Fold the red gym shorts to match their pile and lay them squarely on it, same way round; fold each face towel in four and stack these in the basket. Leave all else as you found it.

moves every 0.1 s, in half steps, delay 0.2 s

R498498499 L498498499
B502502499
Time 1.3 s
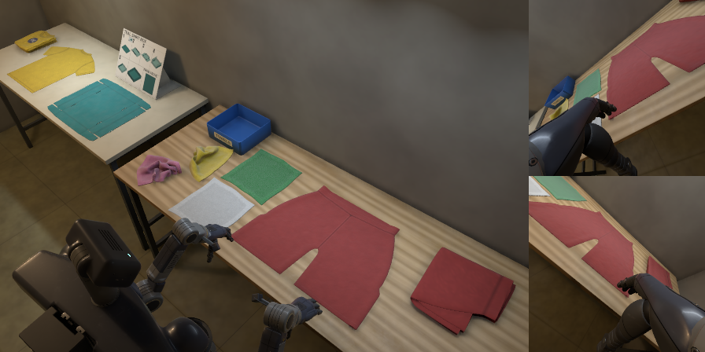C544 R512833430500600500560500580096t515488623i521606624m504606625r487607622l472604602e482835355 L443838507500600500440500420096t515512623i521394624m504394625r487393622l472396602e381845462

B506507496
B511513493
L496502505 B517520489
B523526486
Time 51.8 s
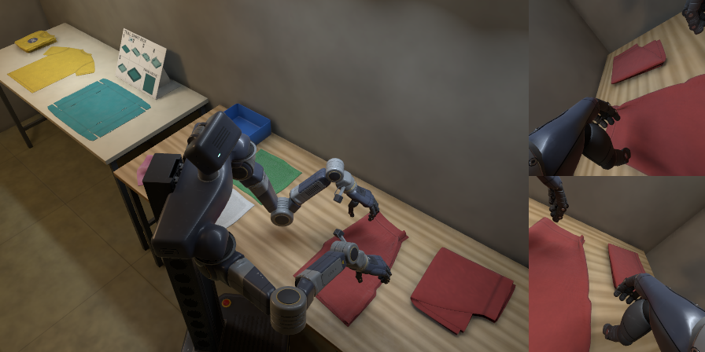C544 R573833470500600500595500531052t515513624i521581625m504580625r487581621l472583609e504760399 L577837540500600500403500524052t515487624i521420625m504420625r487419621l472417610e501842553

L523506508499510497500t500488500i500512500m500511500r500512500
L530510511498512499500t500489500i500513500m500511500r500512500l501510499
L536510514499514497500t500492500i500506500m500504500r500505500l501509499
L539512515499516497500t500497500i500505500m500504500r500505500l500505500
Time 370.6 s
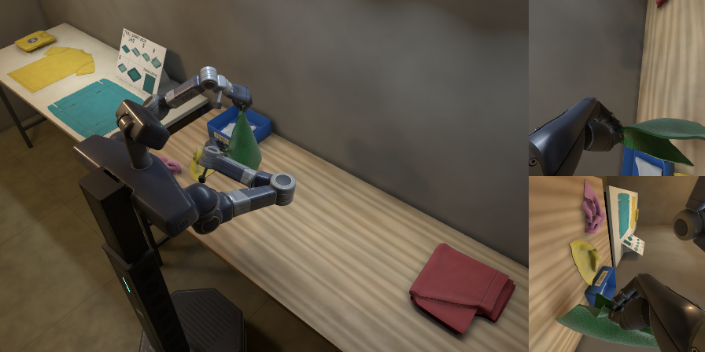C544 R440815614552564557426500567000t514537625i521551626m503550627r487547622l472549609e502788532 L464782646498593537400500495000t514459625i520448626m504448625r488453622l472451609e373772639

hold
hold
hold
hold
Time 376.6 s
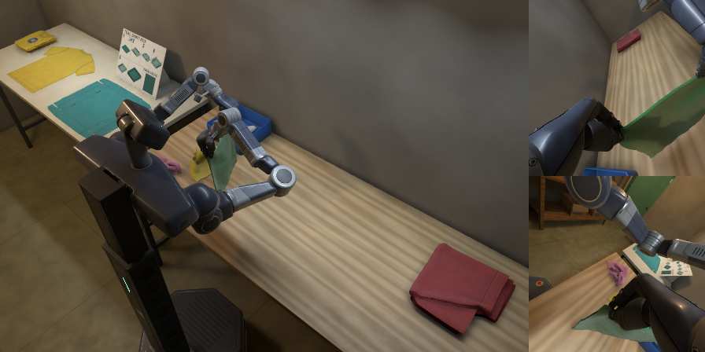C544 R430799594500600500410500544000t514538625i522552626m503550627r487547622l472549609e501781534 L449799644500600500406500534000t513459625i520448626m504447625r488453622l472451609e364790639

hold
hold
hold
hold
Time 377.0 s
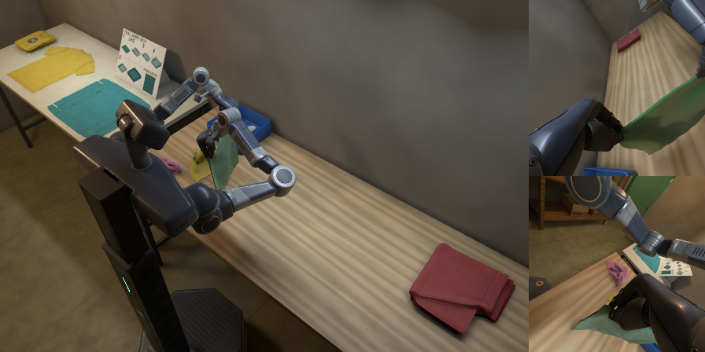C544 R430799594500600500410500544000t514538625i522552626m503550627r487547622l472549609e501781534 L449799644500600500406500534000t513459625i520448626m504447625r488453622l472451609e364790639

hold
hold
hold
hold
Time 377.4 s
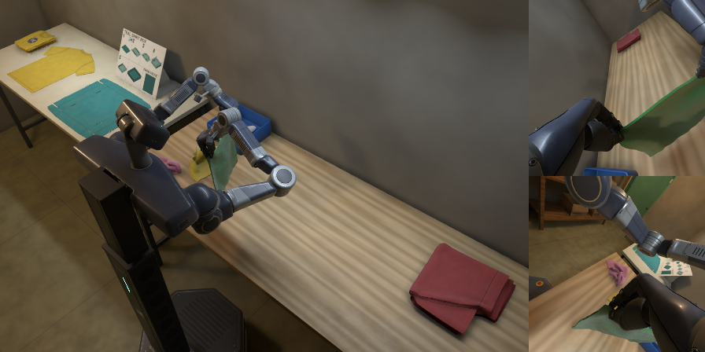C544 R430799594500600500410500544000t514538625i522552626m503550627r487547622l472549609e501781534 L449799644500600500406500534000t513459625i520448626m504447625r488453622l472451609e364790639

hold
hold
hold
R507506494 L504508495
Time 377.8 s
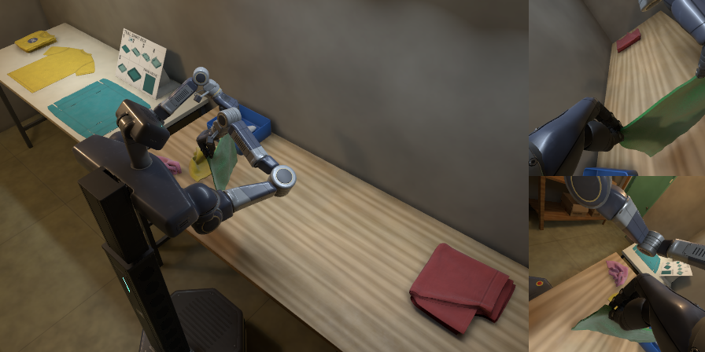C544 R430799594500600500410500544000t514538625i522552626m503550627r487547622l472549609e501781534 L449799644500600500406500534000t513459625i520448626m504447625r488453622l472451609e364790639

R512514492 L510516493
R517520490 L515522491500502500500
R520522489 L517524492
R520522489 L517528490
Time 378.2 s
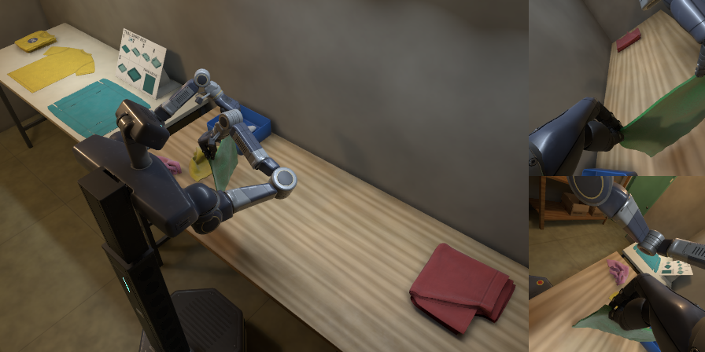C544 R432802593500600500410500544000t514538625i522552626m503550627r487547622l472549609e503783532 L451802644500600500406500534000t513459625i520448626m504447625r488453622l472451609e365792639

R523524488 L520530489
R525528487 L524530486
R528530486501500503500 L527530488502500501500
R533530486 L530532487501500503500
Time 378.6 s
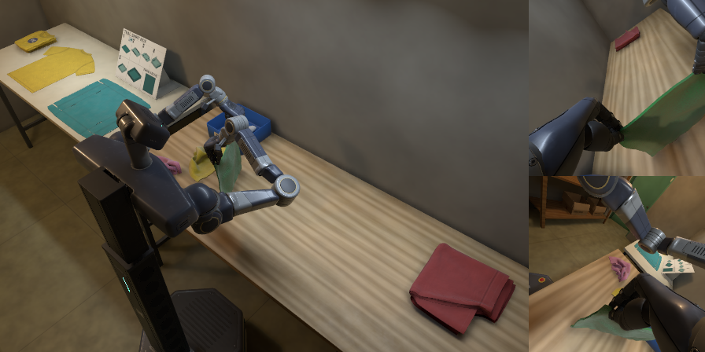C544 R438808591500600500410500544000t514538625i522552626m503550627r487547622l472549609e505788526 L455809642500600500406500535000t513459625i520448626m504447625r488453622l472451609e367795638

R535530485501500503500e510524463 L533534484501500503500
R536532483 L536534483501500503500e526500496
R536532483501498503500 L539532482501500503500e528498495
R536532483501498503500 L538532484
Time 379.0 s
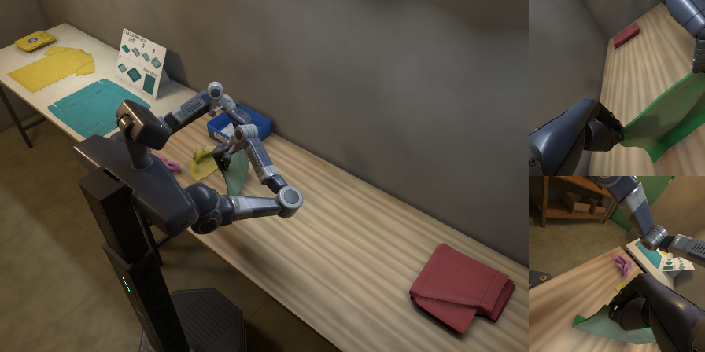C544 R445815588498600501410498544000t514538625i522552626m503550627r487547622l472549609e507794518 L463817639498600501406498535000t513458625i520448626m504447625r488453622l472451609e372797636

R536534483501500503500 L538534484501500503500
R535534485 L538534484
R535534485 L536536483502500501500
R534534487500500500500 L533534484
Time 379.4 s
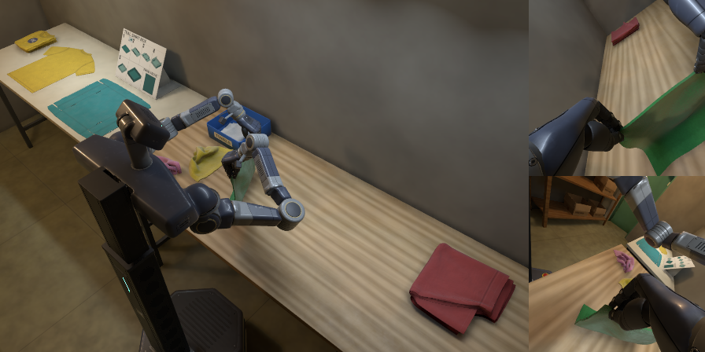C544 R453823585496600502410495544000t514538625i522552626m503550627r487547622l472549609e507801510 L472825636495600501406495535000t513458625i520448626m504447625r488453622l472451609e379798634

R533532486 L533532486
R531530485 L530532487
R528530486e498512475 L528530486
R525528489e498508479 L527528488
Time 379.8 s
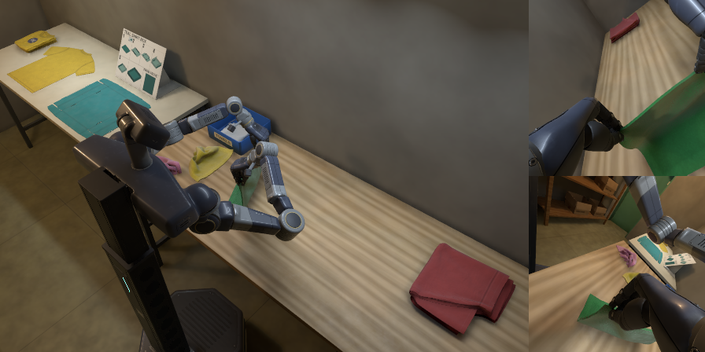C544 R461831582495600502410495544000t514538625i522552626m503550627r487547622l472549609e506806503 L479833633495600502406495534000t513458625i520448626m504447625r488453622l472451609e385801632

R524526491 L525526489
R522524490 L522524490
R519520491 L519522491
R517516492 L515518491
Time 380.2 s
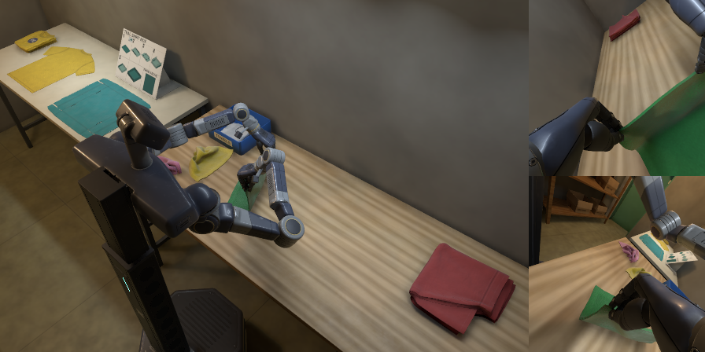C544 R467837580495600502410495544000t514538625i522552626m503550627r487547622l472549609e505809499 L486839631495600502406495534000t513458625i520448626m504447625r488453622l472451609e390802629

R511514494 L512514492
R504508495 L506506496
hold
R498498499
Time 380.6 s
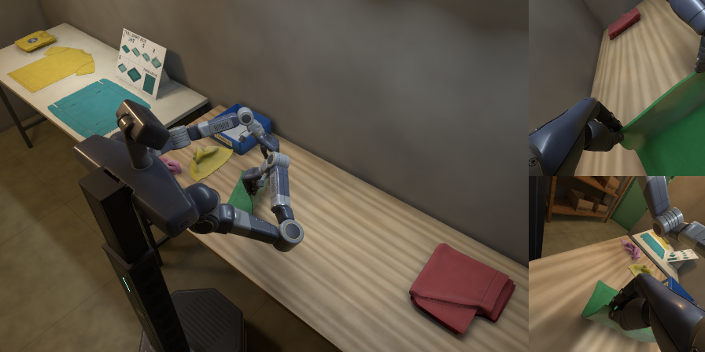C544 R470840579495600502410495544000t514538625i522552626m503550627r487547622l472549609e505810497 L489842630495600502406495534000t513458625i520448626m504447625r488453622l472451609e393803627

hold
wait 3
R497498501
hold
hold
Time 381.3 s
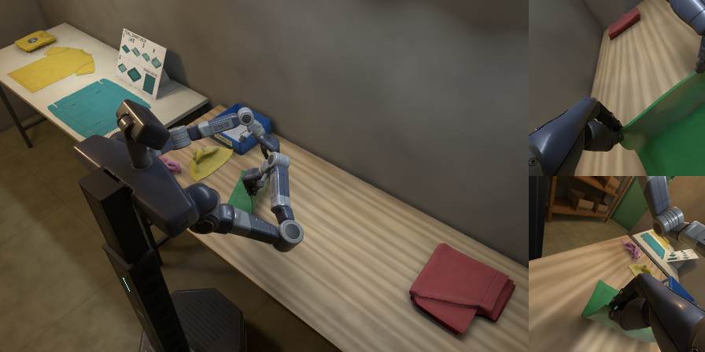C544 R470840579495600502410495544000t514538625i522552626m503550627r487547622l472549609e505810497 L489842630495600502406495534000t513458625i520448626m504447625r488453622l472451609e393803627

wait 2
R488500503499500497500 L488500503499500497500
R477504507498500495500 L477502507498500495500
R471508511499500493500 L469506510497500492500
R466510511498500490500 L466508511497500492500e461518509
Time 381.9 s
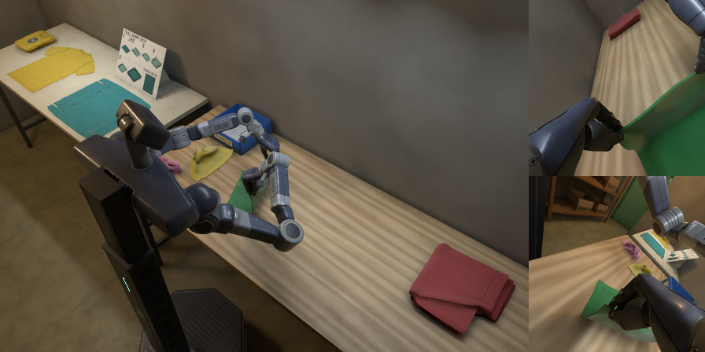C544 R469840580497600501410496544000t514538625i522552626m503550627r487547622l472549609e505810499 L487842630497600501406496534000t513458625i520448626m504447625r488453622l472451609e390805628

R464512512496500489500e505486528 L463510514496500489500
R461514513496500489500 L463512514496500489500
R460518515497500488500 L460514515496500489500
R460524515495500487500 L460518515495500487500
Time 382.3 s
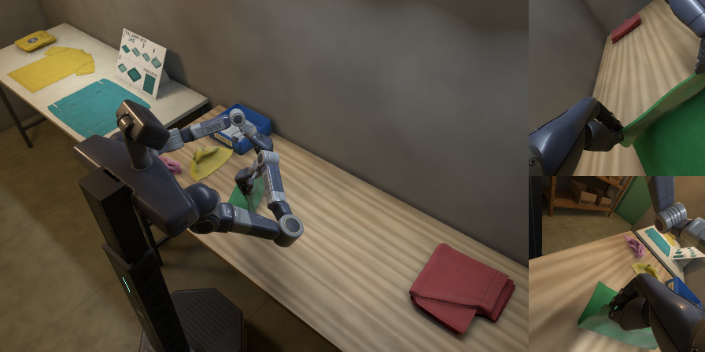C544 R462843583504600499410504544000t514538625i522552626m503550627r487547622l472549609e505808504 L480845633504600499406504534000t513459625i520448626m504447625r488453622l472451609e380810629

R460528515495500487500 L460524515495500487500
R460532515496500485500 L460530515495500487500
R460534515496500485500 L460532515495500487500
R463536514496500485500 L463534514493500486500
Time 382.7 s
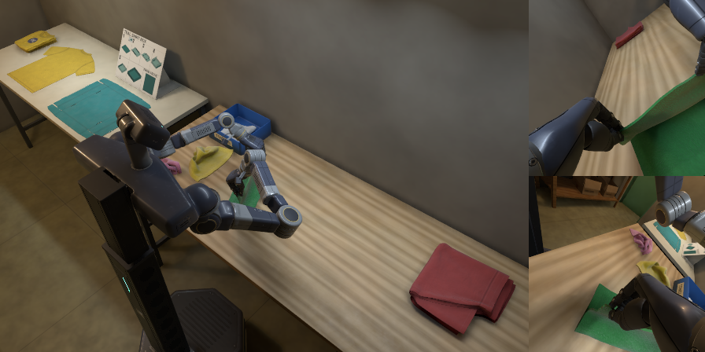C544 R454849586514599495411515543000t514538625i522552626m503550627r487547622l472549609e503807514 L472850637514599495407514534000t513459625i520448626m504447625r488453622l472451609e369819626

R466538511497500488500 L466536511495500487500
R471538511497500488500e485498539 L469536510497500488500
R474536510497500488500e485494539 L472532509497502488500
R476534509496500489500 L474532510496500489500
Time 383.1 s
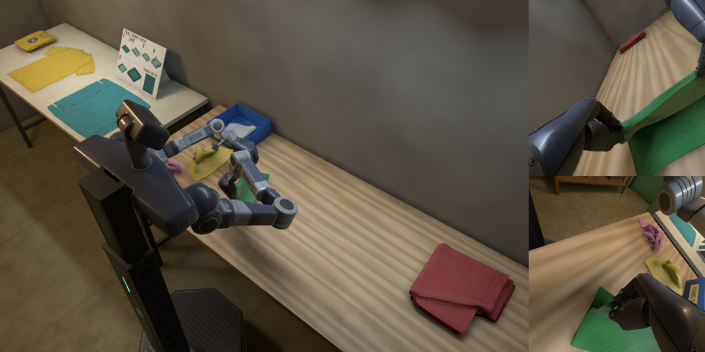C544 R446857590525597491413526543000t514538625i522552626m503550627r487547622l472549609e500807523 L465858640524597491409526533000t513459625i520449626m504448625r488453622l472451609e362828620

R478532505497500492500 L477530507495500491500
R480528504499500493500 L482528505497500492500
R485524504499500493500 L486524502499500493500
R490520502498500495500 L488518501498500495500
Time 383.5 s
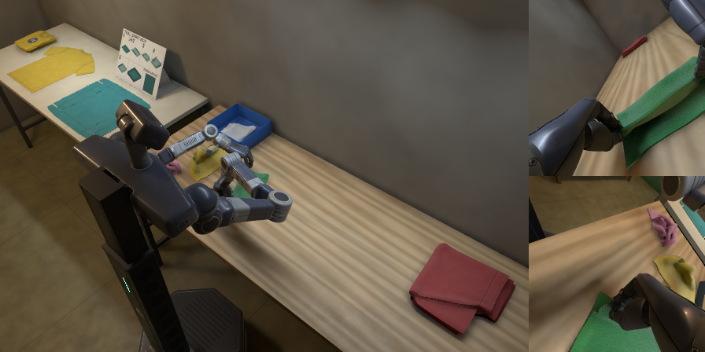C544 R441865592532594488416534542000t514538625i522552626m503550627r487547622l472549609e496808530 L460865642532594488412534532000t513459625i520449626m504448625r488453622l472451609e358832616

R494510499 L493510501
hold
hold
hold
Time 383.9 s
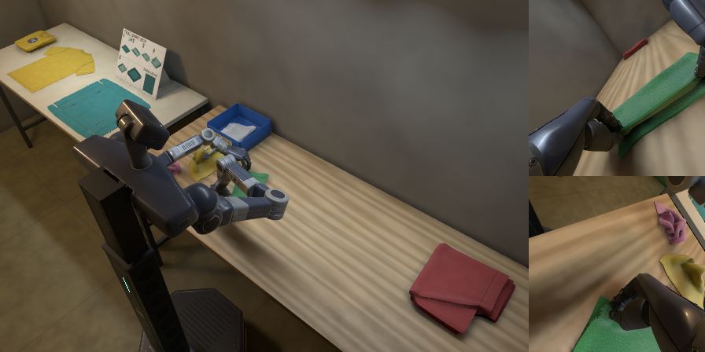C544 R439868592535593487417537541000t514538625i522552626m503550627r487547622l472549609e494808532 L458868643535593487413537532000t513459625i520449626m504448625r488453622l472451609e358834614

hold
R501500498
R502500496 L502498496
Le499494506
hold
L499498497
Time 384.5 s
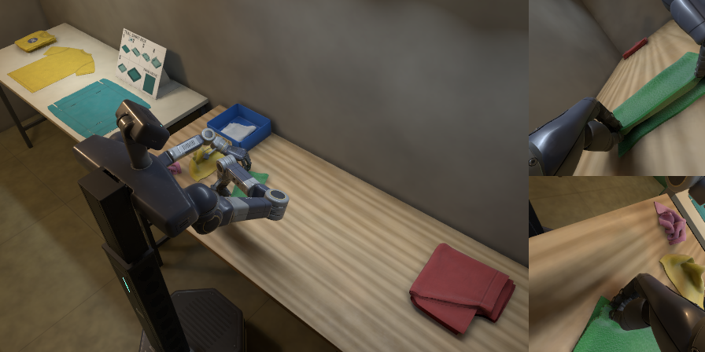C544 R440868592535593487417537541000t514538625i522552626m503550627r487547622l472549609e494808532 L458868643535593487413537532000t513459625i520449626m504448625r488453622l472451609e358833615

hold
Rt505533484i497479490 Li499519492m501510496r500499500
R499498497t504524490i498487495m502495496r500505500l499505500 L499496497t504478490i500511495m500504497r499495500l499495501
R499496497t502504497i499503499m501511500r500512500l499512501 L499494497t502498497i501494500m500493499r499488500l498488501
R498494499t501489499i499513500m501513499r499519500l500517500 L498494499t501513500i500485500m500490500r500485500l499481501
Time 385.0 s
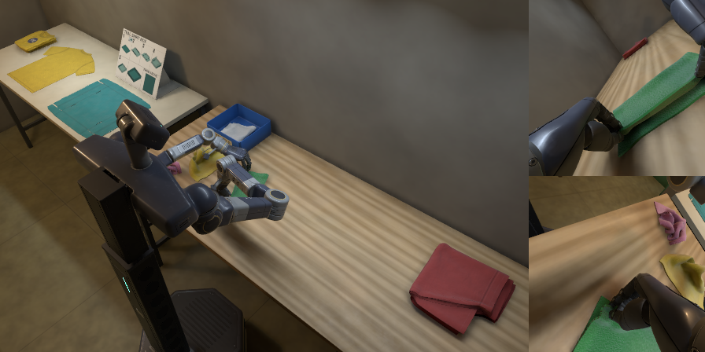C544 R440868592535593487417537541000t514538625i522552626m503550627r487548622l472550609e494808532 L458868643535593487413537532000t514459625i521449626m505448625r487452622l472450609e357833615

R498494499t501487500i500515499m501516499r500517501 L498494499t501516499i499484499m500487500r500484500l501486500
Rt501486501i500515499r501510500 Lt501516501i499487499m500488501r501489500l501492499
Rt500494500i500506499m500506499l501505499 Lt500507500i500495499m500494500l501496499
Rt500499500i500501500m500501500
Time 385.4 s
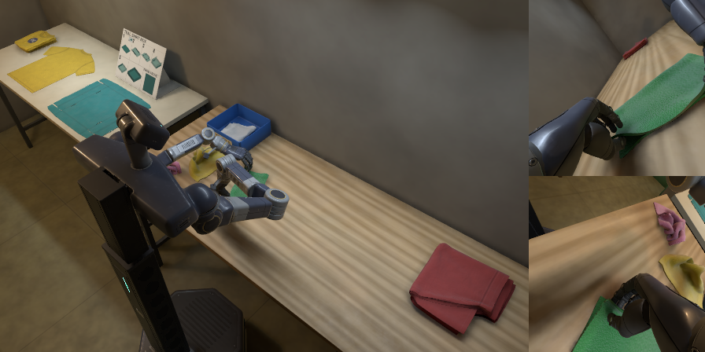C544 R439868592535593487417537541027t515526624i521568625m504567626r487567622l472567609e494808532 L458867643535593487413537532027t515474624i521432625m504432625r487433622l472433610e357833615

Lt500499500i500501500m500501500
Rl500501500
Li500501501
hold
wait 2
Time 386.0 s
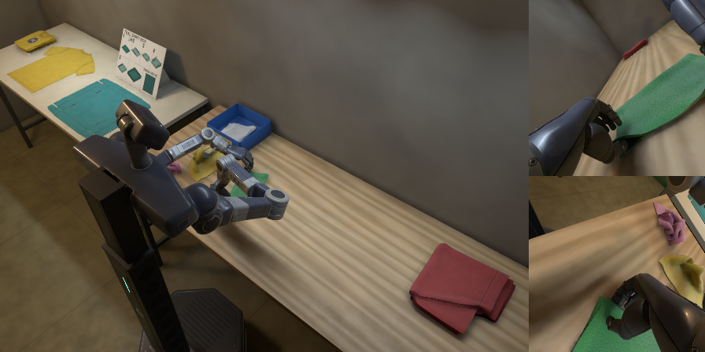C544 R439868592535593487417537541026t515526624i521568625m504567626r488568622l472570609e494808532 L458867643535593487413537532026t515474624i521433626m504433625r488432622l472430609e357833615

R488496503 L487496501
R475494506501500503500 L475494506501500503500
R471490507504500506500 L472490509504500506500
R473486507504500511500 L473484507504500511500
R478476505505500513500 L478476505505500513500
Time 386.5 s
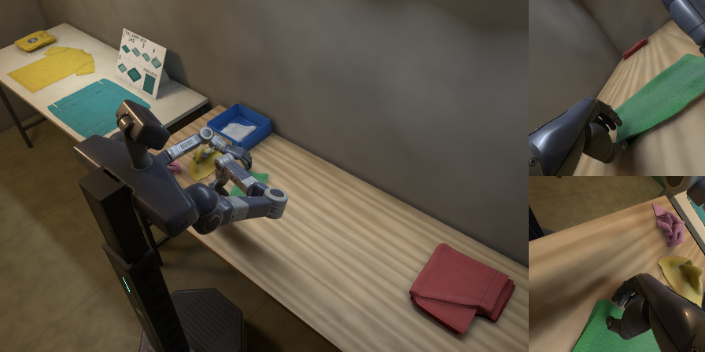C544 R436867594534593488416536542026t515526624i521568625m504567626r488568622l472570609e493809534 L455866644533593488412536532026t515474624i521433626m504433625r488432622l472430609e355833615

R485468504506500516500 L483468503506500516500
R491462500507500518500e512500483 L491462500507500518500
R495458498509500519500 L495458496506500520500
R498454495507500518500 L499456493506500520500
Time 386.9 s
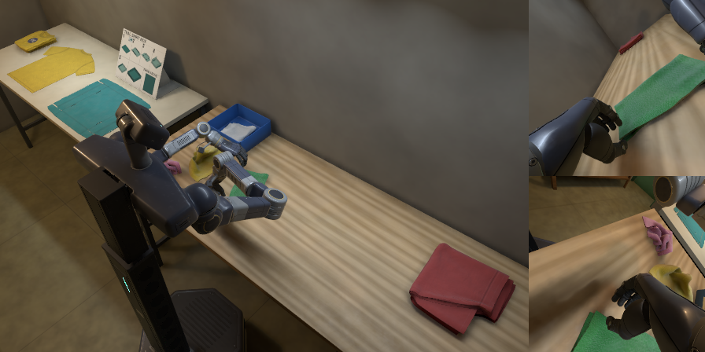C544 R431861595523597492413524543026t515526624i521568625m504567626r488568622l472570609e494809532 L449861646523597492409525533026t515474624i521433626m504433625r488432622l472430609e353829619

R500454491505500518500 L501454494507500518500e509458535
R501456492506500516500 L501454492506502516500
R501460492506500516500 L501456492505502513500
R501464494505500513500 L501462494506500511500
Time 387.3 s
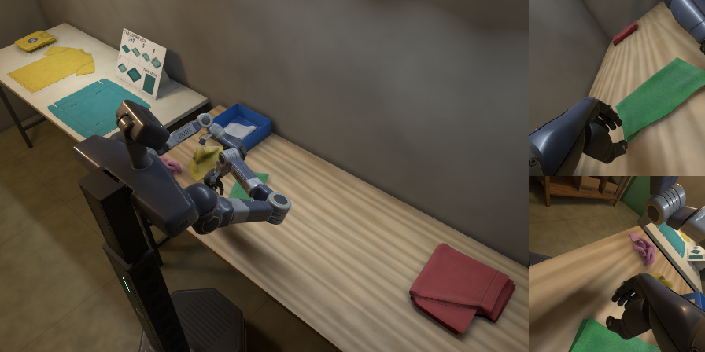C544 R430851595509600497411510544026t515526624i521568625m504567626r488568622l472570609e497810527 L449851645509600497406509534026t515474624i521433626m504433625r488432622l472430609e355820626

R501472494502500510500 L500470496504500511500
R500484496 L500482496
hold
hold
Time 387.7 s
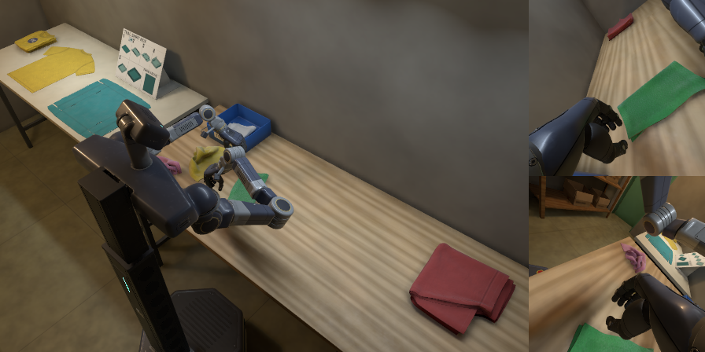C544 R430844594500600500410500544026t515526624i521568625m504567626r488568622l472570609e497811524 L449844645500600500406500535026t515474624i521433626m504433625r488432622l472430609e357815630

hold
R512502497500506500500t500492500i500508500m500509500r500509500l500509500 L499502493500494500500t500508500i500492500m500492500r500492500l500491500
R527504494499510502500t500484500i500515500m500514500r500511500l501513500 L496504489498488499500t500516500i500484500m500486500r500485500l500485500
R534506493499514502500m500514500r500511500e511504470 L495504487498484499500m500486500r500486500l501487500
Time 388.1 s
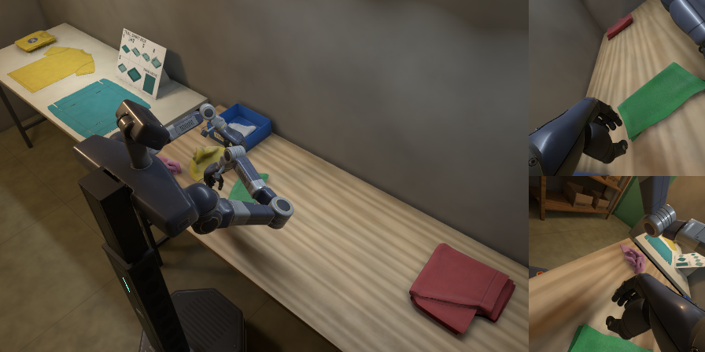C544 R430844594500600500410500544027t515526624i521568625m504567626r488568622l472570609e498811523 L449844645500600500406500534026t515474624i521433626m504432625r488432622l472430609e357816629

R536506492499516502500t500491500r500509499e513502466 L496506485498482499500l501492500
R540508494499518502500l500503500 L496508485498480499500
R544510495499520502500l499503500 L495510482497478501500
R546510494498522504500 L494510480496478500500
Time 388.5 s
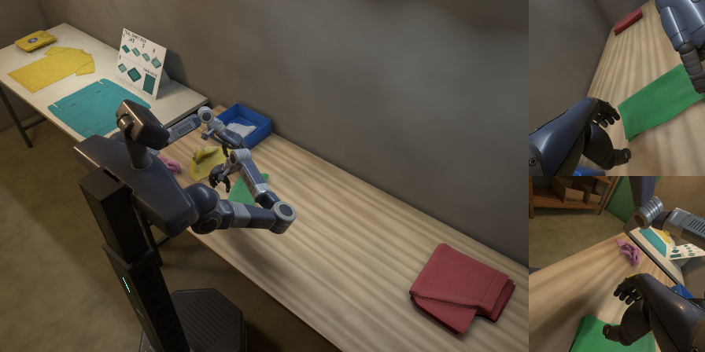C544 R438846593499600499416499554056t515511624i521582625m504582626r488581622l473582609e500813516 L448846642501600498402501522056t515489624i521417626m504418625r488417622l473415610e353820626

R548510495498524504500 L494510480496476498500e482516486
R548512500497526503500 L495512478496474498500
R546514501497526503500 L495514476496472500500
R544514504498528504500 L496516474496470500500
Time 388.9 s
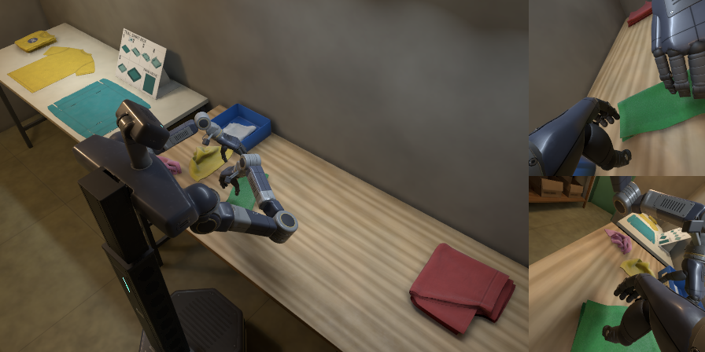C544 R449848593496600498427498568057t515510624i521582625m504583626r488583621l472585609e501815508 L447848638502600496400502503057t515490624i521417626m504417625r488417622l473414610e350824623

R542516510499528502500 L498516475496470498500
R537516514499530502500 L497516472496470498500
R533518519498530504500e498504495 L498516471496468498500
R532518525499530506500 L499518467496468498500
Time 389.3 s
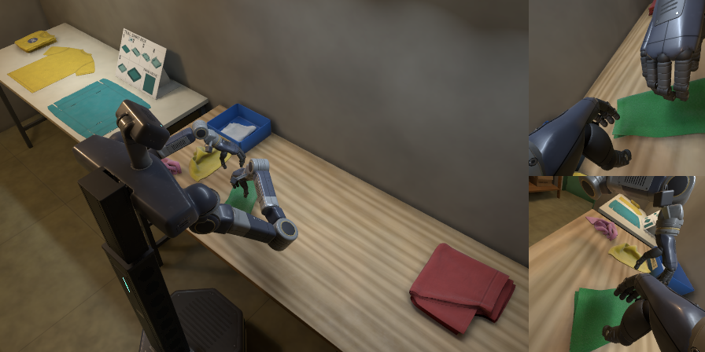C544 R459852595493600498444498583057t515510624i521582625m504583626r488583621l472585609e500818503 L446852632504600493402502480057t515490624i521417626m504417625r488417622l473414610e348830616

R533518530500532504500 L501518463495470498500
R531518529500532504500 L503520460495470496500
R529520528500530504500 L505520460497468497500e504530456
R525520527502530505500 L506520463497470497500e508526458
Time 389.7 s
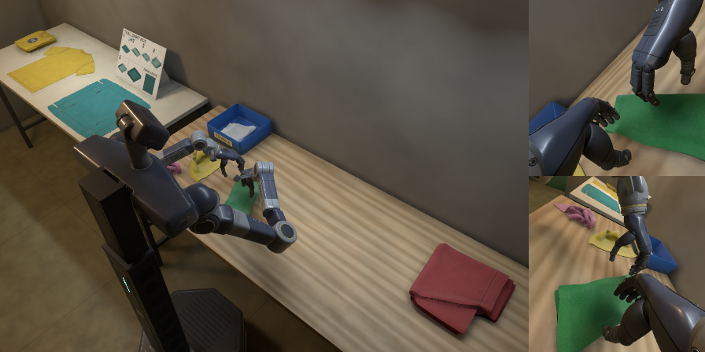C544 R466856601488599499465497594057t515511624i521582625m504583626r488583621l472585609e498820503 L447856625508599490410503457057t515490624i521417626m504417625r488417622l473414610e348838607

R521520522502530505500 L505520469497472497500e509528456
R513520515500528504500 L503520477497474497500e510524458
R507520508501522503500 L502520486497476497500e507518466
R502520501501512503500 L501520492498486499500
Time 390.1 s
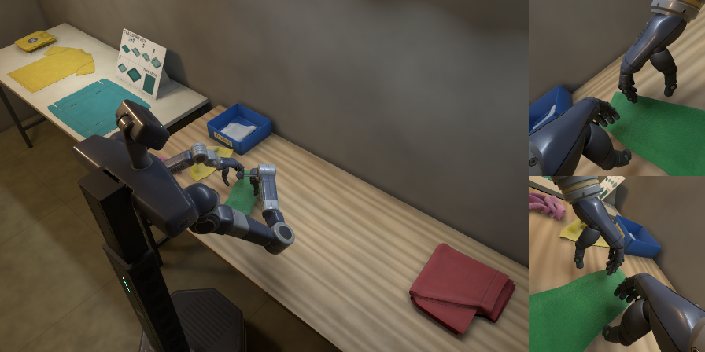C544 R471861607484599502488496599057t515511624i521582625m504583626r488584621l472585609e496823504 L448861618513599490422504437057t515490624i521417626m504417625r488417622l473414610e350844597

R498518499500504500500 L502520496500496500500
R498516499 L501518498
R498516499 L499518497
R498516499 L499516497
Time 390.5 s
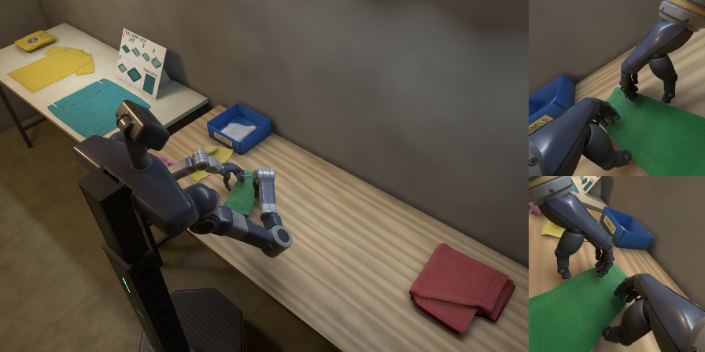C544 R472865608483598504496496600057t515511624i521582625m504583626r488584621l472585609e494825503 L449865616515598491428504431057t515490624i521417626m504417625r488417622l473414610e350846592

R496514500 L500514500
R496514500 L500512500
R496510498 L498510499
R496506498 L498506499
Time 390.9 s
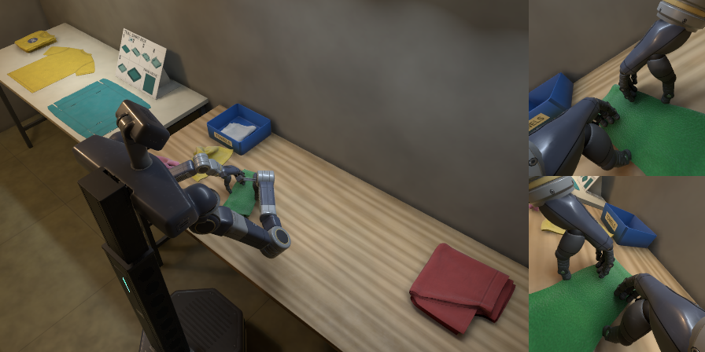C544 R471869608483598504496496600057t515511624i521582625m504583626r488584621l472585609e493827503 L449869617515598491428504431057t515490624i521417626m504417625r488417622l473414610e349847590

hold
hold
Rt500505500i500496500m500496500r500496500l500495500 Lt500495500i500504500m500504500r500504500l500503500
Ri500495500m500495500r500495500l500494500 Lt500494500m500505500r500505500
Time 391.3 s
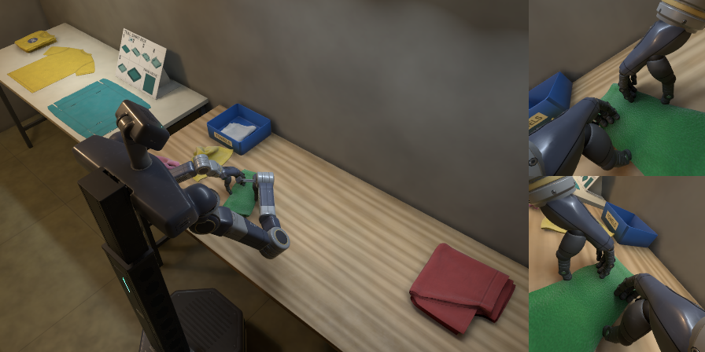C544 R471870608483598504496495600057t515511624i521582625m504582625r488584621l472585609e493827503 L449870617515598491428505431057t515490624i521417626m504417625r488417622l473414610e349847589

Rt500505500i500495500l500494500 Li500504500r500505500
Rt500505500i500495500m500495500r500495500l500494500 Lt500495500i500505500m500505500r500505500l500503499
Ri500495500m500495500r500495500l500494500 Li500505500m500505500r500505500
Rt500504500i500495500m500495500l500494500 Lt500496500i500506500m500505500r500505500l500503500
Rt500504500i500495500m500495500r500496500l500494500 Lt500496500i500506500m500505500r500505500l500505500
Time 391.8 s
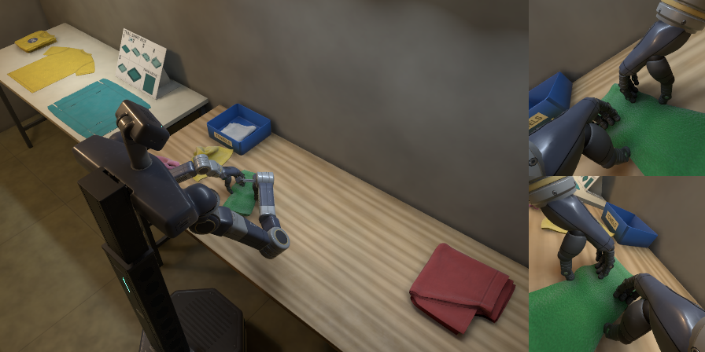C544 R471870608483598504496495600046t515516624i521576625m504578625r488578621l472577609e493827503 L449870617515598491428505431046t515484624i521422626m504422625r488422622l473419609e349847589

Rt500504500i500495500m500495500r500496500l500494500 Li500506500m500505500r500505500l500506500
Rt500505500i500495500m499495500r500496500l500495500 Lt499496500i500507500m500505500r500505500
Rt500505500i500495500m499495500r500496500l500495500 Lt499496500i500507500m500505500r500506500l500505500
Rt500505500i500495500m499494500r500496500l500495500 Lt500496500i500507500m499505500r500506500l500505500
